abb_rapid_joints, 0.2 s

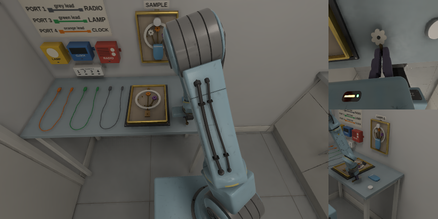R joints -32 33 -30 136 -69 -16 -95, 466 48 46, 31 1 -95, 5 -100 1, 4. Torso joints 489. Camera 16 182 670, 62 -3 -78, -5 -100 0
MoveAbsJ [-32.0,33.2,-29.9,136.3,-69.2,-16.3,-95.1], vmax, fine, tool0;
g_MoveTo 4.5;
Set_torso [489.1];

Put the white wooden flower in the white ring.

MoveAbsJ [-27.0,29.5,-21.7,134.3,-87.6,-9.3,-80.3], vmax, fine, tool0;
g_MoveTo 0.0;
